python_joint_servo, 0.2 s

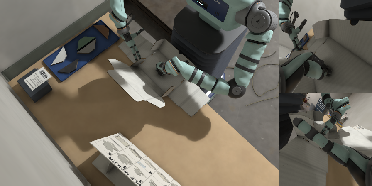R joints 35 74 -54 115 105 -45 -21, 379 -218 834, -6 8 -100, 38 92 5, 81, tips 102 1 26, 24 119 83, 2 128 86. L joints 48 28 -58 104 84 -83 2, 367 -10 812, 1 14 -99, 3 99 14, 0, tips 11 -41 101, 17 -36 103, 3 -39 103. Torso joints 257. Base. Camera 978 391 2194, -30 -27 -92, -69 73 1
right.servo_j([0.620, 1.299, -0.944, 2.012, 1.825, -0.777, -0.364])
right.gripper.move(0.081)
right.move_thumb(0.102, 0.001, 0.026)
right.move_index(0.024, 0.119, 0.083)
right.move_middle(0.002, 0.128, 0.086)
left.servo_j([0.833, 0.495, -1.005, 1.814, 1.466, -1.450, 0.044])
left.gripper.move(0.000)
left.move_thumb(0.011, -0.041, 0.101)
left.move_index(0.017, -0.036, 0.103)
left.move_middle(0.003, -0.039, 0.103)
torso.move(0.257)
base.move(0.000, 0.000, 0.000)

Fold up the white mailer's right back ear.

right.servo_j([0.640, 1.229, -0.980, 2.010, 1.719, -0.775, -0.278])
right.move_index(0.023, 0.121, 0.081)
right.move_middle(0.005, 0.129, 0.086)
left.servo_j([0.820, 0.494, -1.008, 1.797, 1.457, -1.440, 0.023])
left.gripper.move(0.001)
left.move_thumb(0.019, -0.072, 0.080)
left.move_index(0.014, -0.016, 0.090)
left.move_middle(0.005, -0.028, 0.097)
